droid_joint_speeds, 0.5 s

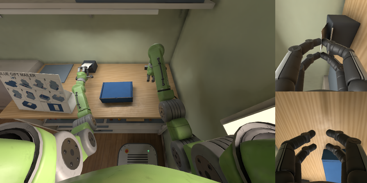R joints -12 10 72 38 54 -143 -108, 600 -97 1005, 18 0 -98, -98 9 -18, 23, tips 18 -20 147, 18 19 146, -18 19 147, -18 -19 146. L joints 29 20 16 55 89 -22 -78, 757 485 962, 98 18 -4, -4 -1 -100, 0, tips 19 7 146, 18 -6 146, -18 -7 146, -18 5 146. Torso joints 696. Base. Head 0 55. Camera 107 2 1532, 57 0 -82, 0 -100 0

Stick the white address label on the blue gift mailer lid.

[0.00, 0.00, 0.00, 0.00, 0.00, 0.00, 0.00, 0.82, 0.000, 0.000, 0.000, 0.000, 0.000, 0.000, 0.000, 0.000, 0.000, 0.000, 0.000, 0.000, -0.33, -0.82, 1.11, -0.04, -1.63, 0.10, 1.60, 1.00, 0.000, 0.000, 0.000, 0.000, 0.000, 0.000, 0.000, 0.000, 0.000, 0.000, 0.000, 0.000, 0.000, 0.000, 0.000, 0.000, 0.00, 0.00]
